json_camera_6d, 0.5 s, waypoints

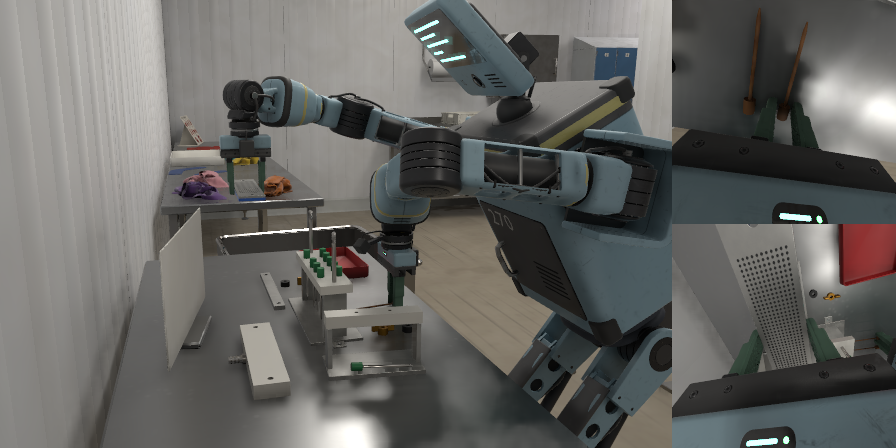R -205 -82 1363, 0 97 22, 97 -6 23, 56. L 127 165 1271, 1 97 22, -24 -21 95, 20. Base. Camera 449, -1 -98 -22
{"right": {"position": [-0.205, -0.082, 1.363], "rotation": [-0.239, -0.215, 0.947, 0.971, -0.056, 0.233], "gripper": 0.056}, "left": {"position": [0.127, 0.165, 1.271], "rotation": [-0.970, 0.062, -0.236, -0.244, -0.214, 0.946], "gripper": 0.020}, "base": [0.000, 0.000, 0.000]}

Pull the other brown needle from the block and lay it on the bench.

{"right": {"position": [-0.204, -0.083, 1.362], "rotation": [-0.239, -0.215, 0.947, 0.971, -0.056, 0.233], "gripper": 0.046}, "left": {"position": [0.127, 0.097, 1.257], "rotation": [-0.972, 0.064, -0.227, -0.236, -0.242, 0.941], "gripper": 0.020}, "base": [0.000, 0.000, 0.000]}
